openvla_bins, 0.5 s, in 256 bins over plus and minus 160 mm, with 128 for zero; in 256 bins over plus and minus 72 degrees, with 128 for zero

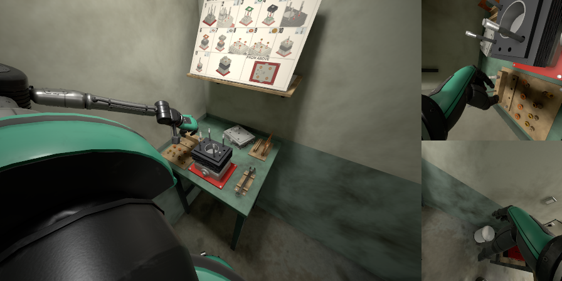R 567 192 -22, 4 75 66, 70 -49 51, 96, tips 15 -12 123, 21 106 124, 4 106 125, -13 107 122, -28 104 102. L -110 -28 687, -24 40 88, -91 23 -35, 10, tips 15 -29 124, 15 -64 126, 6 -44 75, -10 -40 66, -21 -39 59. Base. Head 45 39. Camera 554, -4 -75 -66

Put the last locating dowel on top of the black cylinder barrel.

128 128 128 128 128 128 255 128 128 128 128 128 128 128 128 128 128 128 128 128 128 128 88 127 194 146 110 111 26 128 128 128 128 128 128 128 128 128 128 128 128 128 128 128 128 128 128 128 128
